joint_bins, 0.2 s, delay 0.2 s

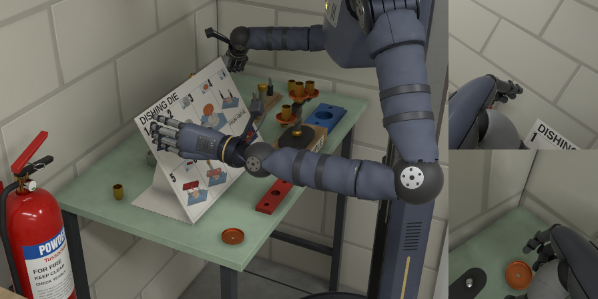R joints -17 26 22 93 -8 -69 100, 338 -599 77, 30 -7 -95, -23 -97 0, 44, tips 15 6 124, 15 88 125, 7 44 74, -10 40 66, -21 39 59. L joints -9 42 -23 113 19 7 82, 476 133 303, 36 -91 -18, -90 -29 -32, 96, tips 15 12 123, 21 -106 124, 4 -106 125, -13 -107 122, -28 -104 102. Torso joints 943. Base. Camera 447 1399 989, -4 -86 -51, -100 6 -2

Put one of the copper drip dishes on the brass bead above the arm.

129 127 129 124 127 130 130 130 128 128 128 128 128 128 128 128 128 128 128 128 128 128 128 128 128 128 128 128 128 128 255 128 128 128 128 128 128 128 128 128 128 128 128 128 128 128 128 128 128 128
